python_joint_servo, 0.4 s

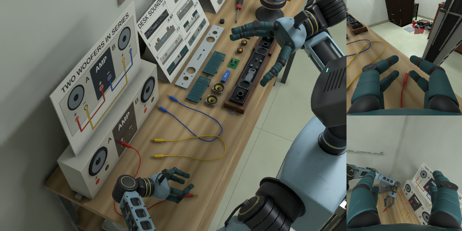R joints 89 29 -24 129 90 -77 104, 301 12 617, 35 91 -24, 90 -25 35, 112, tips 19 -66 131, 19 66 131, -19 66 131, -19 -66 131. L joints 26 50 -42 88 117 -91 -10, 362 163 92, -43 -78 -45, -87 49 0, 22, tips 19 19 131, 19 -19 131, -19 -19 131, -19 19 131. Torso joints 728. Base. Camera 8 603 1266, 40 -43 -81, -74 -67 -1
right.servo_j([1.545, 0.514, -0.411, 2.258, 1.566, -1.344, 1.823])
right.gripper.move(0.112)
right.move_thumb(0.019, -0.066, 0.131)
right.move_index(0.019, 0.066, 0.131)
right.move_middle(-0.019, 0.066, 0.131)
right.move_ring(-0.019, -0.066, 0.131)
left.servo_j([0.458, 0.870, -0.729, 1.530, 2.046, -1.584, -0.182])
left.gripper.move(0.022)
left.move_thumb(0.019, 0.019, 0.131)
left.move_index(0.019, -0.019, 0.131)
left.move_middle(-0.019, -0.019, 0.131)
left.move_ring(-0.019, 0.019, 0.131)
torso.move(0.728)
base.move(0.000, 0.000, 0.000)

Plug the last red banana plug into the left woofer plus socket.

left.servo_j([0.619, 0.677, -0.856, 1.264, 1.926, -1.840, -0.376])
left.move_index(0.019, -0.020, 0.131)
left.move_middle(-0.019, -0.020, 0.131)
left.move_ring(-0.019, 0.020, 0.131)
